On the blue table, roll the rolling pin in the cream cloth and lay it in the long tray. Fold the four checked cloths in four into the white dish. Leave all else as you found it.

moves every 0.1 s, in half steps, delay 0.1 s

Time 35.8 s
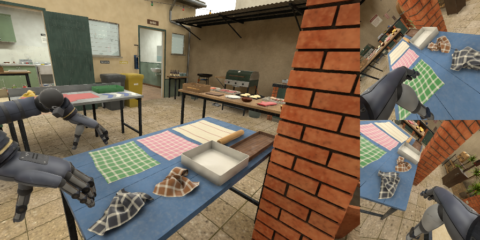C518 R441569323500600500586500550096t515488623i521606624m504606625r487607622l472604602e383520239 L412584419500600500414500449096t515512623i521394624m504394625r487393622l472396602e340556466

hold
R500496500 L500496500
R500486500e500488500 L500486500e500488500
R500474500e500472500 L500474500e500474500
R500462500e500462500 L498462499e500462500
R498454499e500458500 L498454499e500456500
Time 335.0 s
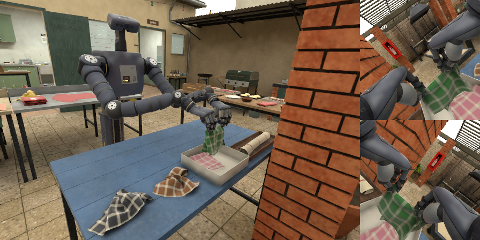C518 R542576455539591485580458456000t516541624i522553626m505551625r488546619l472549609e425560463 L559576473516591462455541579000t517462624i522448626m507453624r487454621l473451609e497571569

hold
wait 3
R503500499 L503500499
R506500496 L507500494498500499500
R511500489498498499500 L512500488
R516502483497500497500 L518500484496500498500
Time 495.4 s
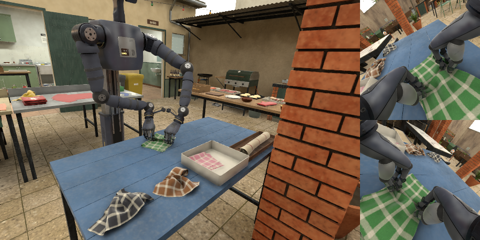C518 R461625524516599496497497400000t516538625i522552626m505554624r488543620l473549609e386555516 L485624517485599505552504585000t516464625i521449626m503449623r487453622l472451610e514514578

R496496498e505500483 L500494500
R498488499t505542476e503498482 L500488500
R500478500e505498478 L500480500
R498472499e501500481 L500474500i497525487
R499470497500498500500 L500472500500498500500
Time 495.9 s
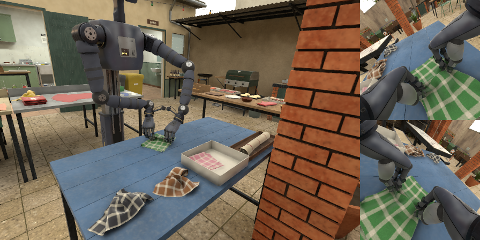C518 R461621524516599496497497400000t516538625i522552626m505554625r488543620l473549609e387555511 L485620517485599505552504585000t516463625i521449626m503449623r487453622l472451610e516510578

R501472498500496500500 L502472501500496500500
R501472498500494500500 L502472501502494501500
R502470496500492500500 L504472502502492501500
R502470494500492500500 L504472502500492500500
R502472494500492500500 L504472502500494500500
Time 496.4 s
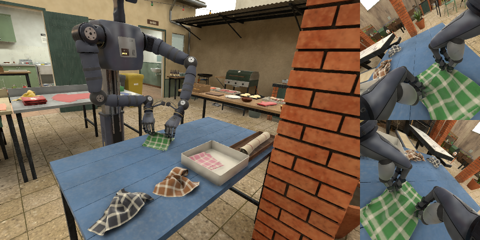C518 R461612523516599497503497400000t516538625i522552626m505554625r488543620l473549609e385555508 L486612517484599505547503588000t516463625i521449626m503449623r487453622l472451610e520503580

R502478496500492500500 L504474502500494500500
R502482496500494500500 L504480502500494500500
R502488496 L504488502
R501492498 L502494501500498500500
hold
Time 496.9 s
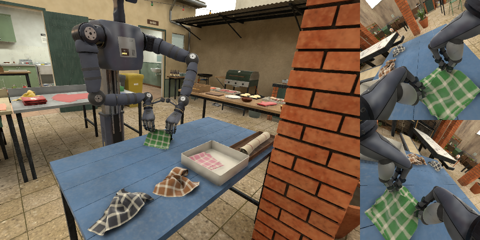C518 R462608522516599498507497400000t516538625i522552626m505554625r488543620l473549609e384555506 L487608517484599504543503590000t516463625i521449626m503449623r487453622l472451610e522499581

hold
R500500500500498500500
hold
hold
R501496498500498500500 L502494501500498500500
R502488496500494500500 L503486503500494500500
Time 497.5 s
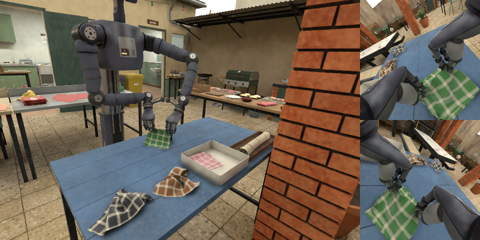C518 R462607522516599498508497400000t516538625i522552626m505554625r488543620l473549609e384555505 L487607517484599504542503590000t516463625i521449626m503449623r487453622l472451610e522498582

R504476495500490500500e502498479 L507476505500490500500
R506468492500484500500e502496470 L508468506500484500500
R512458488498478499500e500494463 L512458507500478500500
R513454484498474499500e503494458 L513454510500474500500
R516458483500472500500 L515458511500472500500
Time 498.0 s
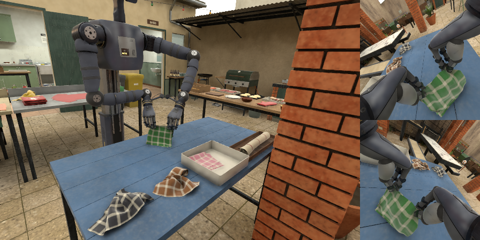C518 R464599520516599500523496403000t516538625i522552626m505554625r488543620l473549609e385554497 L489599519484599501529503596000t516463625i521449626m503449623r487453622l472451610e525490588

R518464484500472500500 L515466511500470500500
R518468484501472498500m500490495 L514470508500470500500
R520472484500470500500 L514472508500470500500
R520476483500470500500 L514476508500472500500
R523480482500470500500 L517480507500472500500
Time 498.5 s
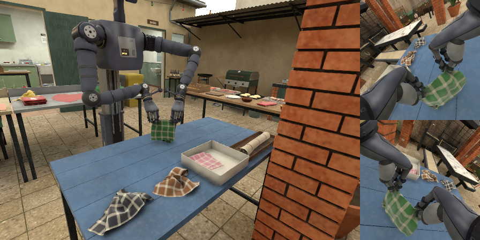C518 R470589515516599505551496414000t516539625i522552626m504554625r488543620l473549609e385551485 L494589521484599496498504600000t515463625i521449626m503449623r487453622l472451610e527486598

R526484480500472500500e510480452 L517484505500472500500
R526488479500472500500 L517490505498472499500
R532492476499470497500 L521492502498470499500
R537494474499470497500 L525494498498470499500e495520528
R543496470498472499500 L529496493496472498500
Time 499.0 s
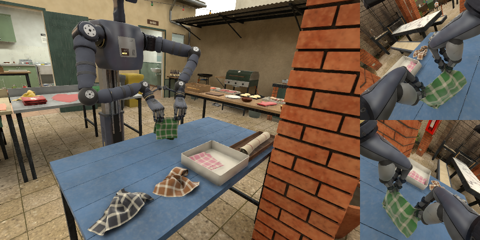C518 R478586509514599509573495432000t516539625i522552626m504554625r488543620l473549609e388546473 L500586522487599491470505595000t515463625i521449626m503449623r487453622l472451610e526489605

R546496469498472499500 L529498493497472497500
R541498474499476497500 L527498492499476497500
R533498479499482497500 L523498492498482499500
R521498485498488499500e513486479 L516500494498488499500
R513500490498492499500 L508500497500492500500
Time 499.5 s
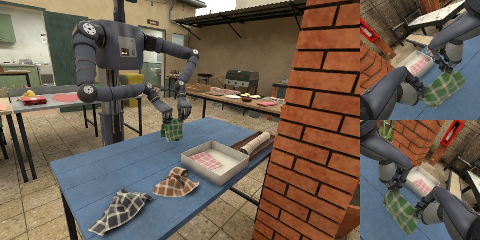C518 R488586503513599510585494447000t516539625i522552626m504553624r488543620l473549609e393540466 L506585520490599487453507588000t515463625i521449626m503449623r487453622l472451610e525492608

R506500496 L503500497500496500500
hold
hold
hold
hold
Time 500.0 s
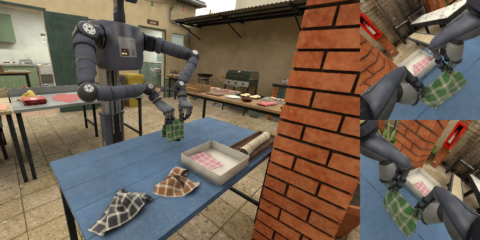C518 R489586502513599509586493449000t516539625i522552626m504553624r488543620l473549609e393540465 L507586519490599486450507586000t515463625i521449626m503449623r487453622l472451610e525493607

hold
hold
hold
hold
hold
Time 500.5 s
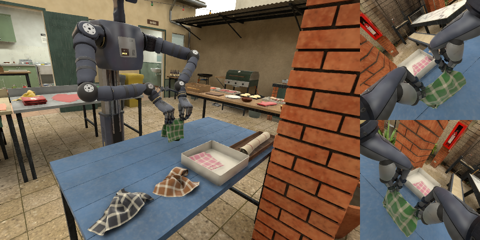C518 R489586502513599510586493449000t516539625i522552626m504553624r488543620l473549609e393540465 L507586519490599486450507587000t515463625i521449626m503449623r487453622l472451610e525493607

hold
hold
hold
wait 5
R503500497 L503500497
R509500493 L509500495
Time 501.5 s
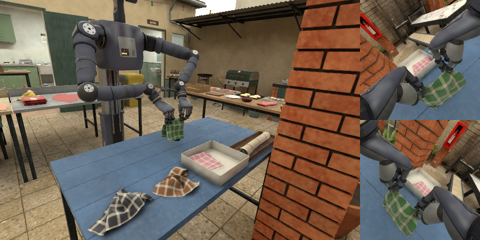C518 R489586502513599510586493449000t516539625i522552626m504553624r488543620l473549609e393540465 L507586519490599486450507587000t515463625i521449626m503449623r487453622l472451610e525493607

R518500488 L518500488499500497500
R527500481499500497500 L527500483
R537500474497500497500 L536500476498500499500
R543500470497500497500 L545500471496500498500e504490476
R548500468 L548502468497500497500e503492473
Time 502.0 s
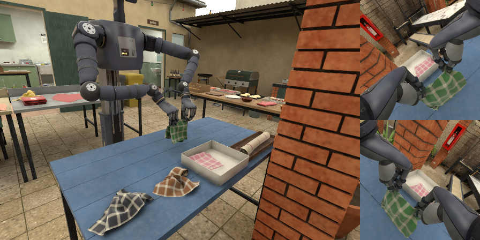C518 R497586496515598508586491449000t516539625i522552626m504553624r488543620l473549609e398538465 L516586513492598485451509586000t515463625i521449626m503449623r487453622l472451610e526491603

R546500468497498497500 L546502469497500497500e501498477
R540500473 L537500474
R529500482499500497500 L530498480499500497500
R519498486 L521498487
R510498491 L511500494
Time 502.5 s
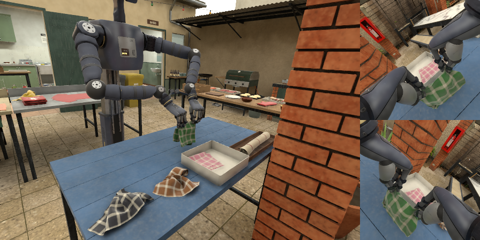C518 R507586489517598507586489450000t516539625i522552626m504553624r488543620l473549609e404536465 L526586507494598483451512586000t515463625i521449626m503449623r487453622l472451610e526491598

R503500497 L505500498
hold
hold
R500500500
hold
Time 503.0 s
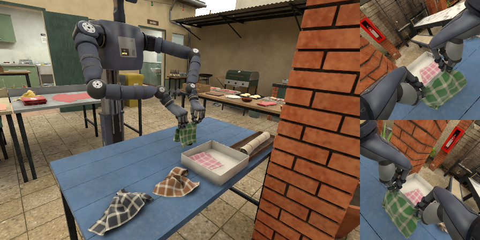C518 R508586489517598507586489450000t516539625i522552626m504553624r488543620l473549609e404536465 L526586506494598483451512586000t515463625i521449626m503449623r487453622l472451610e526491597

hold
hold
R500498500e503500493 Le501502503
Re504504491 L500498500
hold
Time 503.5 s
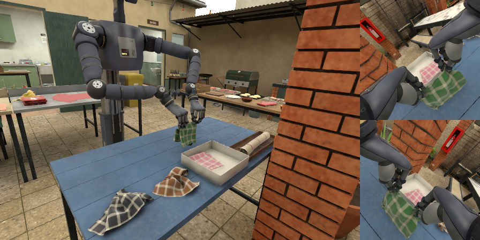C518 R508586489517598507586488450000t516539625i522552626m504553624r488543620l473549609e405536464 L526586506494598483451512586000t515463625i521449626m503449623r487453622l472451610e526491597

Re502512496 Le503502503
Re500516494 Le503504503
Re501518492 Le504504502
Re503516493 L500498500e504502502
Re503520493 Le504504502
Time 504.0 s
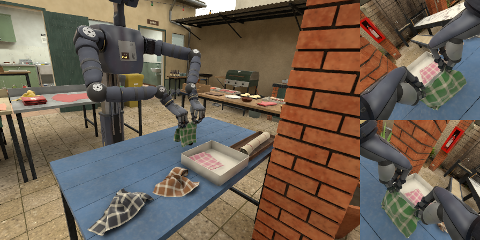C518 R508586489517598507586488450000t516539625i522552626m504553624r488543620l473549609e405540463 L526586506494598483451512586000t515463625i521449626m503449623r487453622l472451610e527492598

R498498499e503522493 Le503504503
Re504522491 Le503504503
Re506522492 Le503502503
Re508526492 Le503504503
Re508528491 Le501504503
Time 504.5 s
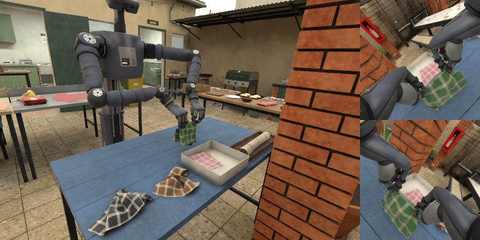C518 R508586489517598507586489450000t516539625i522552626m504553624r488543620l473549609e406547460 L526586506494598483451512586000t515463625i521449626m503449623r487453622l472451610e528493599

Re508528491 Le501504503
Re510526491 Le500504504
Re509528493 Le498504504
Re509528493 L500498500e498502504
Re511526494 Le497502503
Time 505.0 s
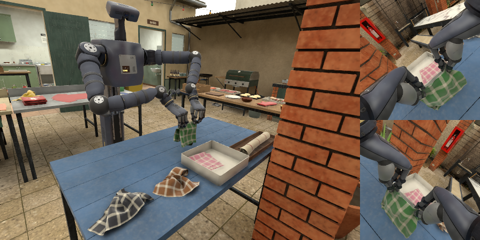C518 R508586489517598507586488450000t516539625i522552626m504553624r488543620l473549609e409555458 L526586506494598483451512586000t515463625i521449626m503449623r487453622l472451610e527495600

Re511526494 Le497504503
Re511526494 Le495504502
Re511526494 Le495502502
Re513524495 Le493502501
Re513524495 Le493502501
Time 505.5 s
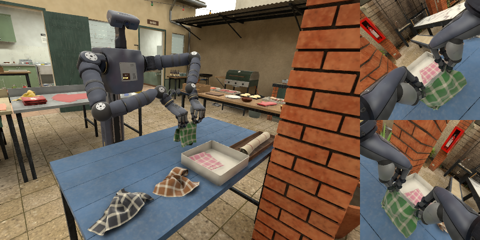C518 R508586489517598507586489450000t516539625i522552626m504553624r488543620l473549609e412562456 L526586506494598483451512586000t515463625i521449626m503449623r487453622l472451610e526496601

Re513524495 Le492502503
Re513524495 Le490502502
Re513524495 Le488502502
Re515524495 L500500500e487500501
Re515524495 Le485500500
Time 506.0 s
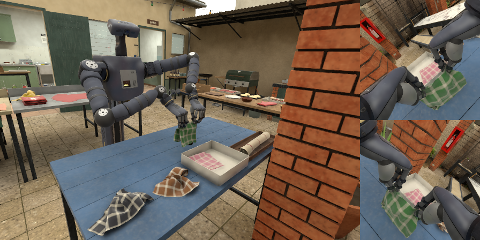C518 R508586489517598507586489450000t516539625i522552626m504553624r488543620l473549609e415569455 L526586506494598483451512586000t515463625i521449626m503449623r487453622l472451610e523497602

Re515524495 Le485500500
Re514522497 Le483498499
R499500502e514522497 Le481498499
Re514522497 Le479498498
Re514520497 Le480502500
